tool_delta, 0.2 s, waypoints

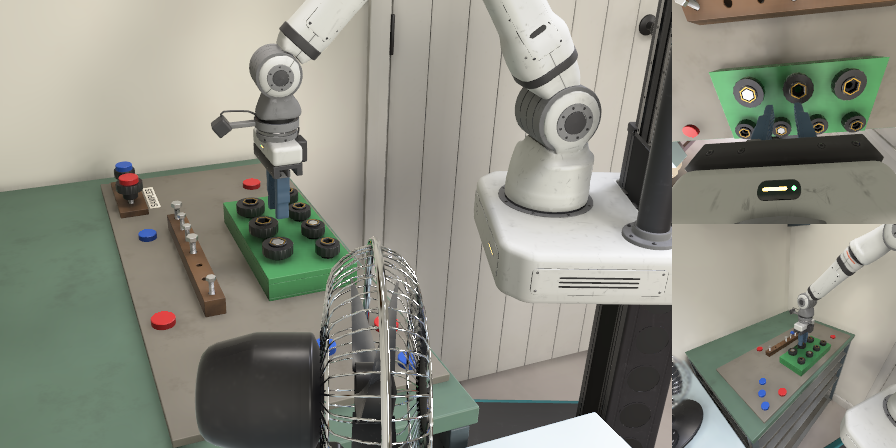R -89 546 1155, -1 100 0, -36 -1 93, 29. Camera 658, 0 45 89, 100 -1 0

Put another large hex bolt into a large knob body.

R554510502501501501500
